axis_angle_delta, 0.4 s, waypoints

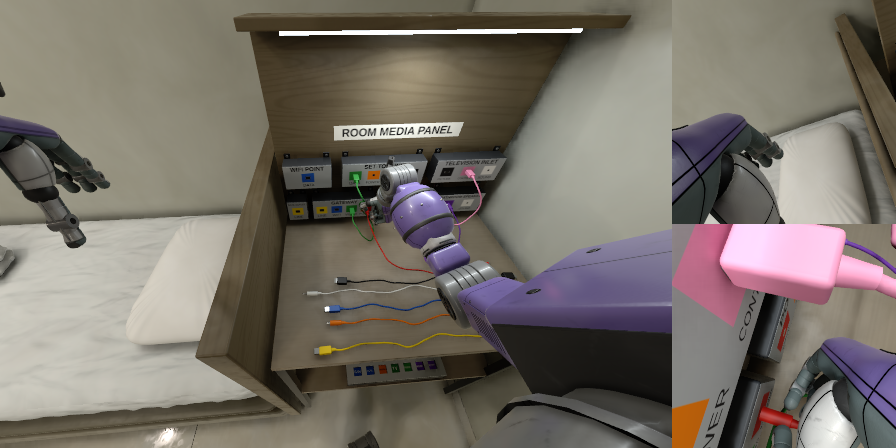R 575 -372 865, 64 42 -65, -29 -64 -71, 8, tips 18 31 106, 18 64 108, 6 43 74, -10 40 66. L 468 152 1187, 0 0 -100, -100 0 0, 96, tips 15 12 123, 21 -106 124, 4 -106 125, -13 -107 122. Base. Head -27 46. Camera 130 -36 1376, 62 -31 -72, -45 -89 0

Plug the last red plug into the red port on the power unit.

right position: -3.8 -0.4 1.3; rotation: -0.44 0.43 0.79 2.6; gripper: 1.2; thumb: 0.0 -0.3 0.0; index: 0.0 0.2 0.0; middle: 0.0 0.0 0.0; ring: 0.0 0.0 0.0
left position: 0.0 0.0 0.0
base: 0.0 0.0 0.0
